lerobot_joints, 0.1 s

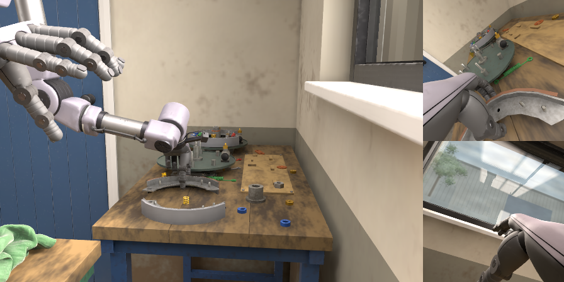R joints -37 8 140 6 -20 19, 381 -256 310, 70 26 -67, 71 -17 68, 96, tips 15 -12 123, 26 105 124, 5 106 125, -16 106 122, -40 102 103. L joints 0 3 78 -34 -83 101, 375 404 17, 0 0 -100, 10 -100 0, 54, tips 15 -12 124, 24 -81 125, 5 -81 125, -11 -40 66, -27 -38 59. Torso joints 618. Base. Camera 577 -676 346, -11 98 -19, 99 11 0
{"right_j1.pos": -37.2, "right_j2.pos": 8.2, "right_j3.pos": 140.3, "right_j4.pos": 5.8, "right_j5.pos": -19.8, "right_j6.pos": 18.8, "right_grip.pos": 100, "right_thumb_x.pos": 15.0, "right_thumb_y.pos": -12.1, "right_thumb_z.pos": 123.1, "right_index_x.pos": 25.9, "right_index_y.pos": 105.4, "right_index_z.pos": 124.4, "right_middle_x.pos": 5.0, "right_middle_y.pos": 106.3, "right_middle_z.pos": 125.3, "right_ring_x.pos": -16.1, "right_ring_y.pos": 106.2, "right_ring_z.pos": 121.7, "right_little_x.pos": -39.7, "right_little_y.pos": 102.0, "right_little_z.pos": 103.2, "left_j1.pos": -0.5, "left_j2.pos": 3.3, "left_j3.pos": 78.3, "left_j4.pos": -33.7, "left_j5.pos": -83.2, "left_j6.pos": 101.4, "left_grip.pos": 56, "left_thumb_x.pos": 15.0, "left_thumb_y.pos": -12.4, "left_thumb_z.pos": 124.4, "left_index_x.pos": 23.6, "left_index_y.pos": -81.4, "left_index_z.pos": 125.1, "left_middle_x.pos": 5.0, "left_middle_y.pos": -81.2, "left_middle_z.pos": 124.8, "left_ring_x.pos": -11.3, "left_ring_y.pos": -40.0, "left_ring_z.pos": 66.1, "left_little_x.pos": -27.1, "left_little_y.pos": -37.8, "left_little_z.pos": 59.3, "t1.pos": 617.6, "forward.pos": 0.0, "left.pos": 0.0, "turn_left.pos": 0.0}

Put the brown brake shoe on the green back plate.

{"right_j1.pos": -37.2, "right_j2.pos": 8.3, "right_j3.pos": 140.3, "right_j4.pos": 5.8, "right_j5.pos": -19.8, "right_j6.pos": 18.8, "right_grip.pos": 100, "right_thumb_x.pos": 15.0, "right_thumb_y.pos": -12.0, "right_thumb_z.pos": 123.1, "right_index_x.pos": 25.9, "right_index_y.pos": 105.4, "right_index_z.pos": 124.4, "right_middle_x.pos": 5.0, "right_middle_y.pos": 106.3, "right_middle_z.pos": 125.3, "right_ring_x.pos": -16.1, "right_ring_y.pos": 106.2, "right_ring_z.pos": 121.8, "right_little_x.pos": -39.7, "right_little_y.pos": 102.0, "right_little_z.pos": 103.2, "left_j1.pos": -0.4, "left_j2.pos": 3.3, "left_j3.pos": 78.3, "left_j4.pos": -33.7, "left_j5.pos": -83.3, "left_j6.pos": 101.3, "left_grip.pos": 54, "left_thumb_x.pos": 14.9, "left_thumb_y.pos": -14.4, "left_thumb_z.pos": 124.4, "left_index_x.pos": 23.6, "left_index_y.pos": -79.4, "left_index_z.pos": 125.1, "left_middle_x.pos": 5.0, "left_middle_y.pos": -80.2, "left_middle_z.pos": 124.8, "left_ring_x.pos": -11.3, "left_ring_y.pos": -40.3, "left_ring_z.pos": 66.5, "left_little_x.pos": -27.1, "left_little_y.pos": -37.9, "left_little_z.pos": 60.0, "t1.pos": 617.6, "forward.pos": 0.2, "left.pos": -0.1, "turn_left.pos": 0.0}
